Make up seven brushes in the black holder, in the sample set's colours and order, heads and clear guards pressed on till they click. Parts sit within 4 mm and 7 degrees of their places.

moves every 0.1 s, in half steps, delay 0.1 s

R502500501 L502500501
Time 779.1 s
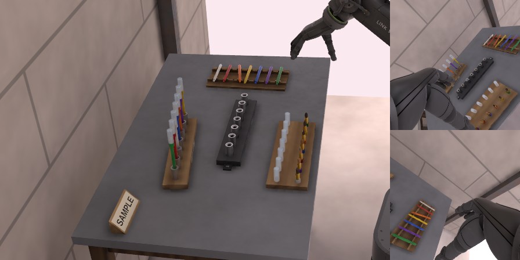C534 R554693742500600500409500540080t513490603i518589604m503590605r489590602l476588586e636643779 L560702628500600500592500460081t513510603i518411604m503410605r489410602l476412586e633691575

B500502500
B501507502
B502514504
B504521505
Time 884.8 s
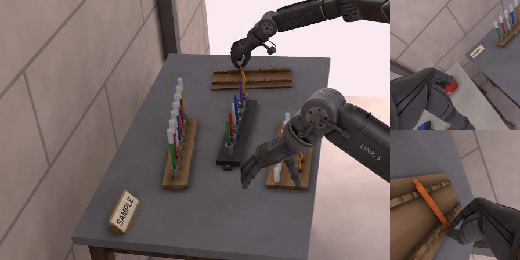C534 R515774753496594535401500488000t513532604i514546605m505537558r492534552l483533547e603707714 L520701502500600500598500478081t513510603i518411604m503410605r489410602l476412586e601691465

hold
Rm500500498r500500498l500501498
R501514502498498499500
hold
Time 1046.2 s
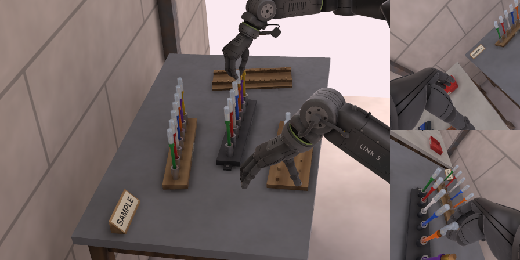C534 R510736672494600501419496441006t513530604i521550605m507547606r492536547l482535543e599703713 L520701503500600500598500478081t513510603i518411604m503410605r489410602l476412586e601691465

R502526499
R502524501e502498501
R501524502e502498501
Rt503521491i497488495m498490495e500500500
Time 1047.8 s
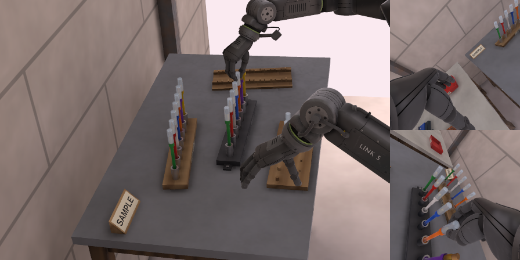C534 R510738672494600501419496441004t514531604i520552605m505544604r492536547l482535543e599702713 L520701503500600500598500478081t513510603i518411604m503410605r489410602l476412586e602691465

R501512502
R501520502501500498500t502515495i497488496m500497499
R501518502t501505499i499496499m500499500
Rt501499500i499500500m500501501
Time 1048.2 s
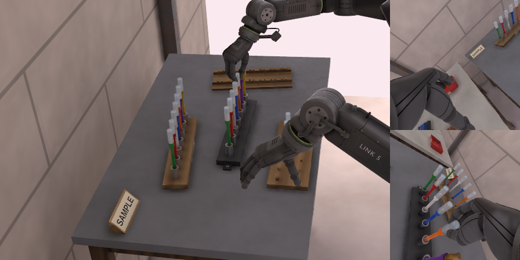C534 R510739672494600501419496441003t513531604i521551605m504543604r492536547l482535543e599703713 L520701503500600500598500478081t513510603i518411604m503410605r489410602l476412586e602691465

Rt500498500i500501500m500502500
Rt500498500i500502500m500503500
Rt500498500i500502500m500504500
Rt500495500i500505500m500508501r500499501l500500501
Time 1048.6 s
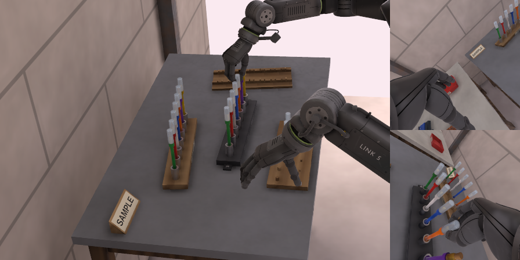C534 R510740672495600502419497441008t513528604i521554606m504545604r492536547l482535543e598703713 L520701503500600500598500478081t513510603i518411604m503410605r489410602l476412586e602691465

Rt500493500i500506500m501511501r500498503l501498502
Ri500504500r500499505l500498504
Ri499500500l500499503
Rm500502500r500500502l500500502
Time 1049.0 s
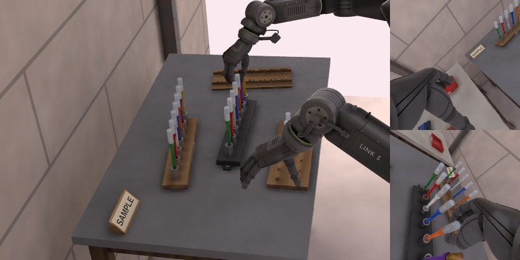C534 R510740672495600502419497441022t513522604i521559606m505556605r492534550l482533545e598703713 L520701503500600500598500478081t513510603i518411604m503410605r489410602l476412586e602691465

Rt499499500m500501500r500500502l500500501
R502496499l500500501
R502472499r500500502l500500501
R504446499r500500502l501500501
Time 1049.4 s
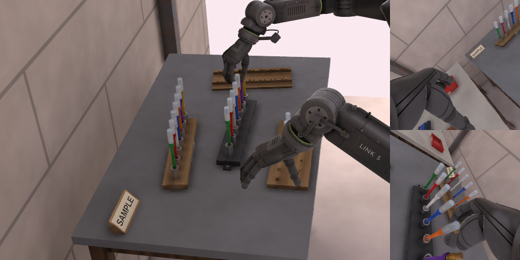C534 R510740672495600502419497441024t513521604i520558606m505558605r492534553l482533547e598703713 L520701503500600500598500478081t513510603i518411604m503410605r489410602l476412586e602691465

R518428491l501500501
R534432480l500500501
R559474464499500498500r500500501l500500502
R576524453499500496500
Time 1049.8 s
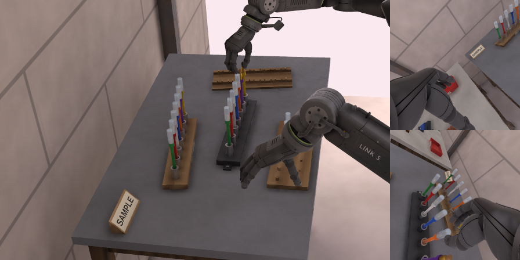C534 R513729670495600502419497441024t512521604i520558606m505558605r492534555l482533549e599700714 L520702503500600500598500478081t513510603i518411604m503410605r489410602l476412586e602691465

R585562448497500495500
R585580448
R584588449497500497500
R580592450499500496500
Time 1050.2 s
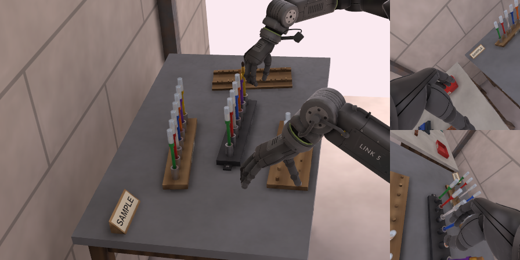C534 R527739661497600501419498441024t512521604i520558606m505558605r492534555l482533550e607701716 L520701503500600500598500478081t513510603i518411604m503410605r489410602l476412586e602691465

R574592453498500494500
R568590459
R553584467
R539572475
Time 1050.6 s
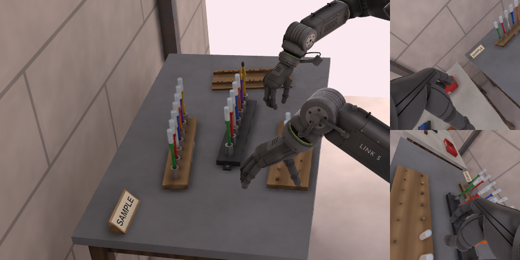C534 R540754653499600500419500442024t512521604i520558606m505558605r492534555l482533550e613705717 L520701503500600500598500478081t513510603i518411604m503410605r489410602l476412586e602691465

R523548486
hold
hold
R502502499
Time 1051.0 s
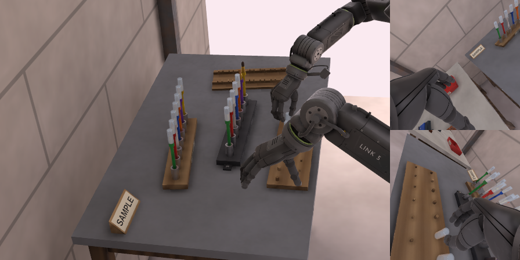C534 R543762651500600500419500441024t512521604i520558606m505558605r492534555l482533550e615709716 L520701503500600500598500478081t513510603i518411604m503410605r489410602l476412586e602691465

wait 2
R500520500
R501538502e497508497
R502546501
R502540501
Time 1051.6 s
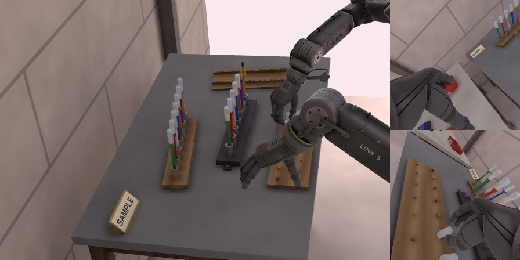C534 R543766651500600500419500441024t512521604i520558606m505558605r492534555l482533550e615710716 L520701503500600500598500478081t513510603i518411604m503410605r489410602l476412586e602691465

R502526499
hold
hold
Rt500502500i500496500m500497500
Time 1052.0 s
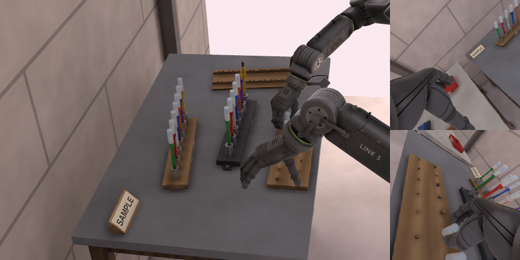C534 R543770651500600500419500441024t512521604i520558606m505558605r492534555l482533550e615711715 L520701503500600500598500478081t513510603i518411604m503410605r489410602l476412586e602691465

Rt500504500i500494500m500495500
Rt500504500i500494500m500495500
Rt500504500i500494500m500495500
Rt500504500i500494500m500495500
Ri500494500m500495500
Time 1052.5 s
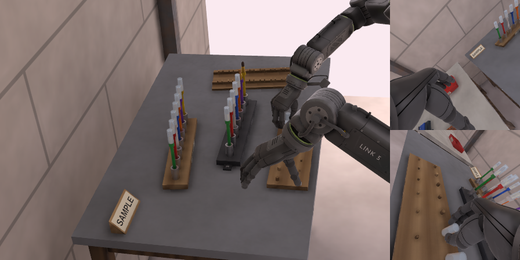C534 R543770651500600500419500441014t512525604i520551606m505552605r492534555l482533550e615711715 L520701503500600500598500478081t513510603i518411604m503410605r489410602l476412586e602691465

Rt500504500i500493499m500495500
Rt500499500i500499499
Rt501507498i499495498m500497498r500500499
R502502501t502514495i498493497m500495496r500500497l500500498
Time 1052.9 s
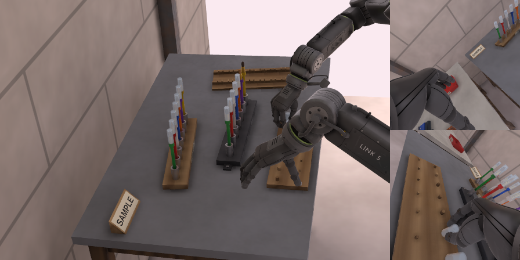C534 R543770651500600500419500441009t512525605i520547606m505548606r492534555l482533550e615711715 L520701502500600500598500478081t513510603i518411604m503410605r489410602l476412586e602691465

R502498501t502520493i498491497m499493496l501500498
R502480501
R501454502t502517494i498490496r500500498l501501498
R494424508m500492496r500500498
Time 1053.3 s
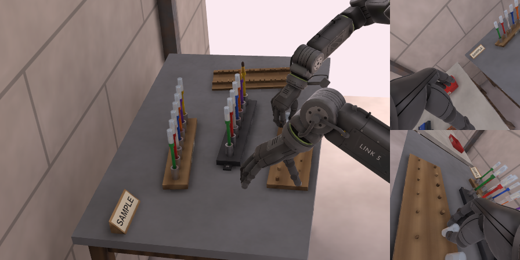C534 R543769651500600500419500441006t513528604i520547606m505548605r492534553l482533548e615711715 L520701503500600500598500478081t513510603i518411604m503410605r489410602l476412586e602691465

R484402517m500491496r500500498l500500498
R471390531499498502500
R458388544t501516494r500500498l500500498
R445396556499500504500
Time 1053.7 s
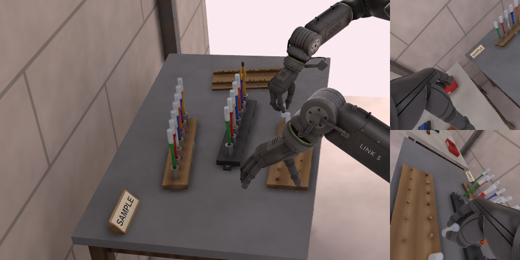C534 R541754653499600500419500441006t513528604i521546605m505548605r492534551l482533546e615705717 L520701503500600500598500478081t513510603i518411604m503410605r489410602l476412586e602691465

R437404565
R430414573499500504500r500501498l500501498
R426424578
R422438581
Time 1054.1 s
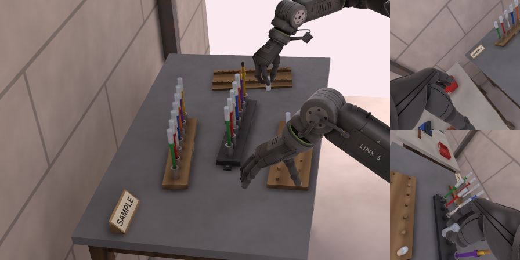C534 R530736664497600500419498441006t513528604i521546605m505548605r492534549l482534544e612699718 L520701503500600500598500478081t513510603i518411604m503410605r489410602l476412586e602691465

R424452580499500504500
R432476570r499501499e464494491
R447496556
R466506536
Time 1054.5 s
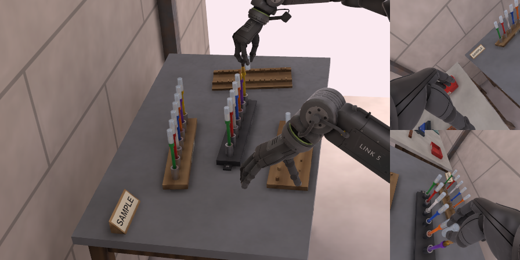C534 R517727677496600498420496441006t513528604i521546605m505548605r492535547l482535543e605698717 L520701503500600500598500478081t513510603i518411604m503410605r489410602l476412586e602691465

hold
hold
hold
hold
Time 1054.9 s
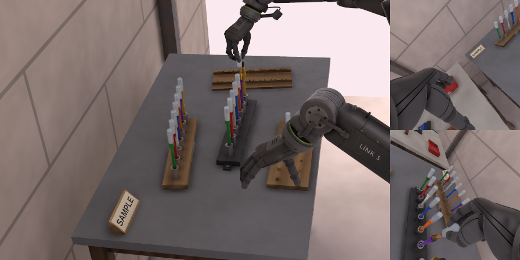C534 R512728682495600499419495441006t513528604i521546605m505548605r491536547l482535543e602698716 L520701503500600500598500478081t513510603i518411604m503410605r489410602l476412586e602691465

R502510499499500498500t502519493i497489496m500490495l500501500
R502518501499500496500t502520492i497489495
R502526501
R502530501
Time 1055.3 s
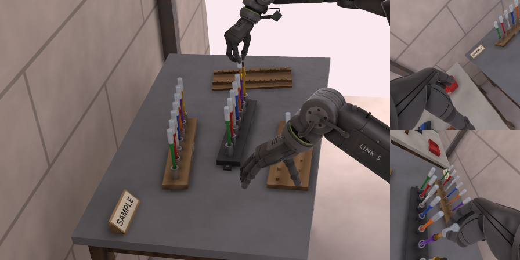C534 R513729682497600498419496441005t513528604i521545605m505548605r491536547l482535543e602698716 L520701503500600500598500478081t513510603i518411604m503410605r489410602l476412586e602691465

R502534499
R502536499
R502536499
R502534499
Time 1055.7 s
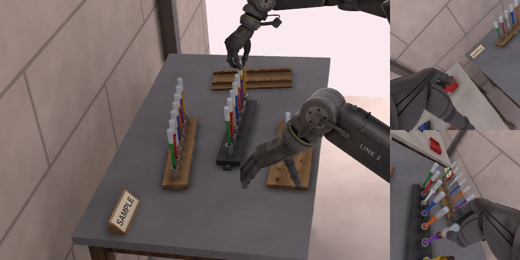C534 R513735682497600498419497441005t512528604i521545605m505548605r491536547l482535543e603700715 L520701503500600500598500478081t513510603i518411604m503410605r489410602l476412586e601691465

R502532499
R502528499
R502524499
R502526499
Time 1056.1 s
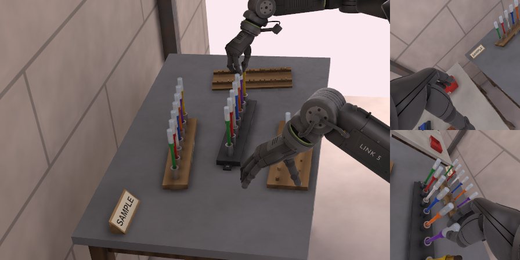C534 R513739682497600498419496441005t512529604i521545605m505548605r491536547l482535543e603702715 L520701502500600500598500478081t513510603i518411604m503410605r489410602l476412586e601691465

hold
hold
R502506501m500488494
R502496501
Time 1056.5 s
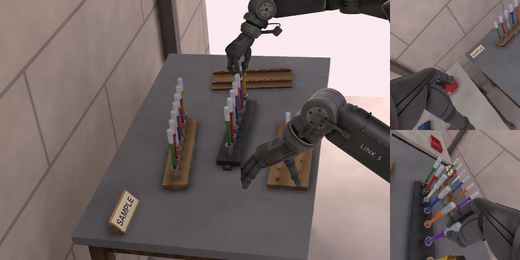C534 R513741682496600498419496441005t512529604i521544605m505549605r491536547l482535543e603702715 L520701502500600500598500478081t513510603i518411604m503410605r489410602l476412586e602691465

R501488502
R501484502
R502486499
hold
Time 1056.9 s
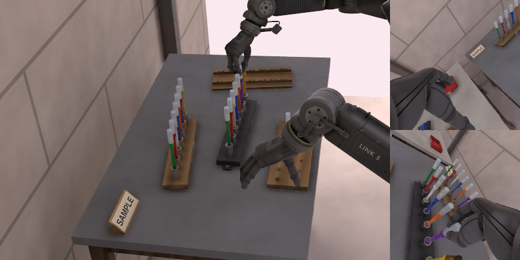C534 R512739682497600498419497441005t512528604i521544605m508549605r491536547l481535543e603702715 L520702503500600500598500478081t513510603i518411604m503410605r489410602l476412586e601691465

R502496499
Rt504520492i497491497m497488494
hold
hold
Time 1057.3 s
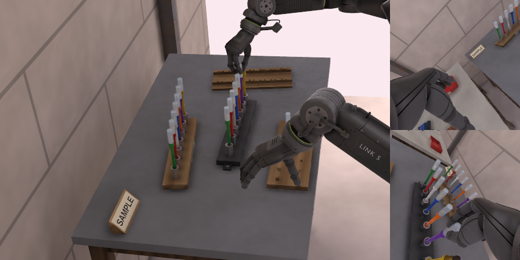C534 R513738682497600498419497441005t512529604i521544605m507549605r491536547l482535543e603701715 L520701503500600500598500478081t513510603i518411604m503410605r489410602l476412586e601691465

hold
hold
R502512499
R502522499t503515494i497493497m499490495
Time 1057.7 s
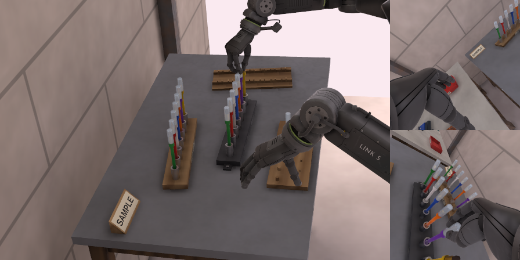C534 R513738682497600498419497441005t513529604i521544605m506549605r491536547l482535543e603701715 L520701503500600500598500478081t513510603i518411604m503410605r489410602l476412586e601691465

R502520499t501505499i499498499m500497499
R502512501t500499500i500501500m500501500
Rt500499500m500502500
Rt500499500i500502500m500502500
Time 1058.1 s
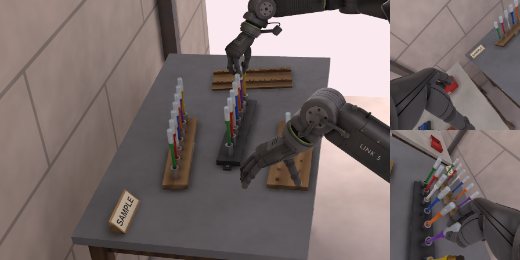C534 R513740682497600498419496441008t513527604i521546605m506550605r491536547l481535543e603702715 L520701502500600500598500478081t513510603i518411604m503410605r489410602l476412586e601691465

Rt500498500i500502500m500502500
Rt500495500i500507500m500506500r500499501l500499501
Rt500492500i500513499m500508500r500498503l500500502
Rt500495500i499510500m500506500r500499505l500499503
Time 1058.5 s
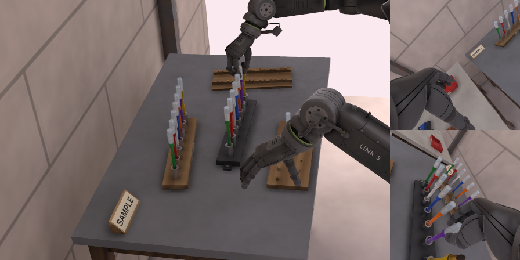C534 R513741682497600498419497441016t512524604i521550605m506554605r491535548l481535543e603702715 L520701503500600500598500478081t513510603i518411604m503410605r489410602l476412586e602691465

Rt500498500m500502500l501498505
R502496499t500501500r500500502
R502472499r500500502l500500502
R503446497l500500501
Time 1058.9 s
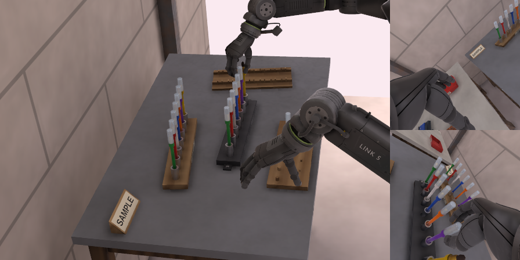C534 R513740682497600498419497441025t512520604i520558605m506558605r491534552l482533548e603702715 L520701503500600500598500478081t513510603i518411604m503410605r489410602l476412586e601691465

R516428490499504498500r500500502l500500501
R532432481499506498500
R558474468501512498500r500500502
R577522456501516498500l501500501
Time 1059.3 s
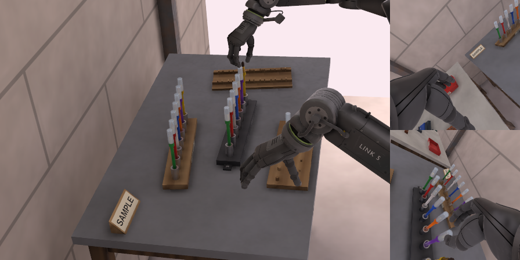C534 R516729680498600498418497443025t512521604i520558605m506558605r491534554l482533549e604699716 L520702503500600500598500478081t513510603i518411604m503410605r489410602l476412586e601691465

R586560450499518498500
R585578448499518498500
R584586449499518498500
R580590452499518498500
